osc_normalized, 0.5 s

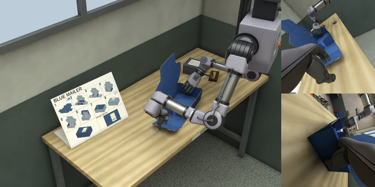R 416 -131 29, 48 9 -87, -11 99 4, 4, tips 15 44 122, 22 64 124, 5 63 124, -12 63 121, -32 65 109. L 384 331 95, 0 -3 -100, -4 100 -3, 46, tips 15 -16 125, 23 -77 125, 5 -77 125, -14 -78 121, -35 -79 110. Base. Camera -286 1792 1451, 39 -71 -58, -88 -48 -1

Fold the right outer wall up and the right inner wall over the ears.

[0.000, 0.000, 0.000, 0.000, 0.000, 0.000, 1.00, 0.000, 0.000, 0.000, 0.000, 0.000, 0.000, 0.000, 0.000, 0.000, 0.000, 0.000, 0.000, 0.000, 0.000, 0.000, -0.006, 0.111, -0.309, 0.062, 0.000, 0.005, 0.12, 0.000, -0.005, 0.000, 0.001, 0.009, 0.000, 0.000, 0.016, 0.000, -0.001, 0.012, 0.000, 0.001, 0.007, 0.000, 0.000, 0.000, 0.000]
